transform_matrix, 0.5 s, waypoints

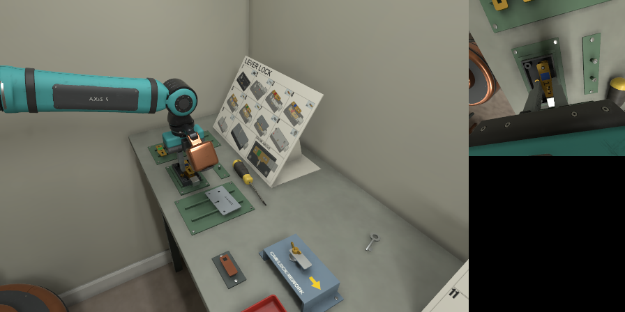R 700 -336 42, 0 0 -100, 88 -47 0, 21. Camera 189 -865 574, 68 47 -57, 56 -83 -2
matrix: 0.466 0.885 0.000 0.700 0.885 -0.466 0.004 -0.336 0.004 -0.002 -1.000 0.042; gripper: 0.021

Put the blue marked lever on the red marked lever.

matrix: 0.466 0.885 0.003 0.700 0.885 -0.466 -0.002 -0.336 -0.001 0.004 -1.000 0.038; gripper: 0.036
